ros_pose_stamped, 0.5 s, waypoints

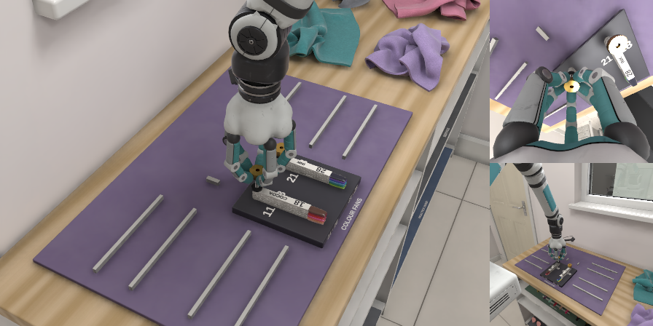R 556 48 82, 0 0 -100, -98 18 0, 20, tips 0 -17 146, 17 -5 146, 11 15 146, -11 15 146, -17 -6 147. Base. Camera 301 686 713, 30 -68 -67, -92 -40 1
pose: {position: {x: 0.5556, y: 0.0476, z: 0.0818}, orientation: {x: -0.640, y: 0.769, z: 0.002, w: 0.001}}
gripper: {position: 0.0202}
thumb: {thumb_x: 0.0000, thumb_y: -0.0172, thumb_z: 0.1455}
index: {index_x: 0.0173, index_y: -0.0055, index_z: 0.1464}
middle: {middle_x: 0.0110, middle_y: 0.0151, middle_z: 0.1464}
ring: {ring_x: -0.0107, ring_y: 0.0149, ring_z: 0.1460}
little: {little_x: -0.0168, little_y: -0.0055, little_z: 0.1467}
base: {forward: 0.0000, left: 0.0000, turn_left: 0.000}

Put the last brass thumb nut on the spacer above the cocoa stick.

pose: {position: {x: 0.5564, y: 0.0475, z: 0.0758}, orientation: {x: -0.640, y: 0.769, z: 0.001, w: 0.001}}
gripper: {position: 0.0054}
thumb: {thumb_x: 0.0000, thumb_y: -0.0038, thumb_z: 0.1376}
index: {index_x: -0.0038, index_y: 0.0042, index_z: 0.1324}
middle: {middle_x: -0.0010, middle_y: -0.0049, middle_z: 0.1324}
ring: {ring_x: 0.0006, ring_y: -0.0039, ring_z: 0.1330}
little: {little_x: 0.0042, little_y: 0.0055, little_z: 0.1327}
